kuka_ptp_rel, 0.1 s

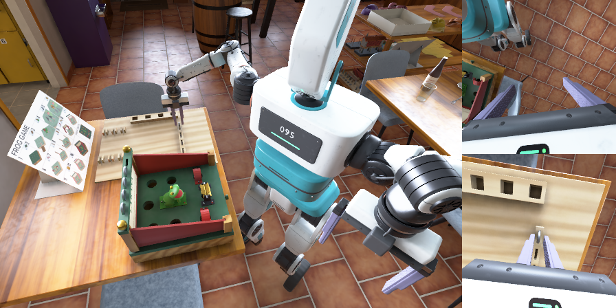R joints 93 130 -116 92 -93 67 85, 72 -674 53, 0 0 -100, -84 54 0, 24. L joints -6 125 36 116 -47 96 -139, 319 304 419, 0 0 -100, 0 100 0, 128. Torso joints 385. Base. Camera 647 256 939, -50 -47 -73, -70 71 2

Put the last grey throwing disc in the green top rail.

R: PTP_REL {A1 0.31, A2 -0.37, A3 -0.94, A4 -0.45, A5 -0.01, A6 -0.70, A7 0.00}
